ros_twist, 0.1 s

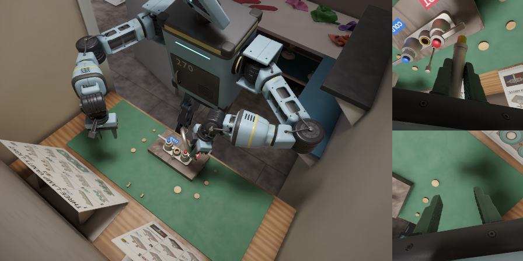R 527 -130 199, 0 0 -100, 71 -70 0, 50. L 370 194 192, 25 -24 -94, 71 71 1, 19. Base. Camera 812 447 1058, -51 -28 -81, -57 82 7

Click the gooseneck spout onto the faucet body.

right_twist: {linear: {x: 0.000, y: 0.000, z: 0.000}, angular: {x: 0.00, y: 0.00, z: 0.00}}
right_gripper: {position: 0.050}
left_twist: {linear: {x: -0.028, y: -0.104, z: 0.051}, angular: {x: -0.42, y: -0.30, z: -1.21}}
left_gripper: {position: 0.000}
cmd_vel: {linear: {x: 0.000, y: 0.000}, angular: {z: 0.00}}
